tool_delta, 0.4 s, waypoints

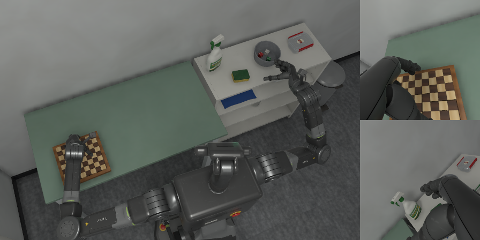R 437 1190 847, -78 44 45, 53 9 84, 96, tips 15 -12 123, 21 106 124, 4 106 125, -13 107 122, -28 104 102. L -409 1493 604, 22 97 12, 68 -6 -73, 96, tips 15 12 123, 24 -106 124, 7 -107 125, -10 -41 65, -21 -40 59. Base. Camera 1661, 3 89 45, 100 -3 0

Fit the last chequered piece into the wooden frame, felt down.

R500500500499499499500t500500500i500500500m500500500r500500500l500500500 L585518521507538463500t500500500i500500500m500500500r500501500l500501501 B500499500
